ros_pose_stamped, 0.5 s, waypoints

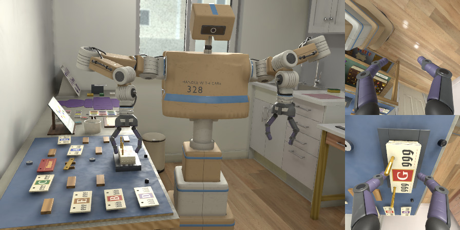R 312 -362 69, 17 3 -99, -16 99 0, 68, tips 0 -43 146, 0 41 146. L 388 246 151, 0 0 -100, 71 71 0, 68, tips 0 43 146, 0 -42 147. Base. Camera 1603 -265 518, -97 7 -22, 6 100 3
right_pose: {position: {x: 0.3117, y: -0.3624, z: 0.0685}, orientation: {x: -0.082, y: 0.993, z: 0.006, w: 0.085}}
right_gripper: {position: 0.0676}
right_thumb: {thumb_x: 0.0000, thumb_y: -0.0427, thumb_z: 0.1461}
right_index: {index_x: 0.0000, index_y: 0.0415, index_z: 0.1465}
left_pose: {position: {x: 0.3877, y: 0.2464, z: 0.1505}, orientation: {x: -0.382, y: -0.924, z: -0.001, w: 0.000}}
left_gripper: {position: 0.0678}
left_thumb: {thumb_x: 0.0000, thumb_y: 0.0428, thumb_z: 0.1463}
left_index: {index_x: 0.0000, index_y: -0.0415, index_z: 0.1465}
base: {forward: 0.0000, left: 0.0000, turn_left: 0.000}

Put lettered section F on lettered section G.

right_pose: {position: {x: 0.3115, y: -0.3618, z: 0.1013}, orientation: {x: -0.082, y: 0.993, z: 0.006, w: 0.085}}
right_gripper: {position: 0.0686}
right_thumb: {thumb_x: 0.0000, thumb_y: -0.0426, thumb_z: 0.1461}
right_index: {index_x: 0.0000, index_y: 0.0426, index_z: 0.1465}
left_pose: {position: {x: 0.3876, y: 0.2463, z: 0.1506}, orientation: {x: -0.382, y: -0.924, z: -0.001, w: 0.000}}
left_gripper: {position: 0.0679}
left_thumb: {thumb_x: 0.0000, thumb_y: 0.0432, thumb_z: 0.1462}
left_index: {index_x: 0.0000, index_y: -0.0427, index_z: 0.1466}
base: {forward: -0.0001, left: 0.0000, turn_left: 0.000}
